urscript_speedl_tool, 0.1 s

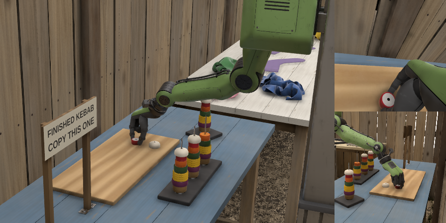R -81 771 1789, -17 98 -12, -56 0 83, 16, tips 15 25 124, 15 69 125, 6 43 74, -10 40 66. Base. Camera 802, 1 35 94, 100 -3 0

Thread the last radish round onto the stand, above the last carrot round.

speedl(in_tool([0.000, 0.000, 0.000, 0.00, 0.00, 0.00]), a=5)
rq_move(254)
set_thumb([0.000, 0.000, 0.000])
set_index([0.000, 0.000, 0.000])
set_middle([0.000, 0.000, 0.000])
set_ring([0.000, 0.000, 0.000])
set_base([0.000, 0.000, 0.00])
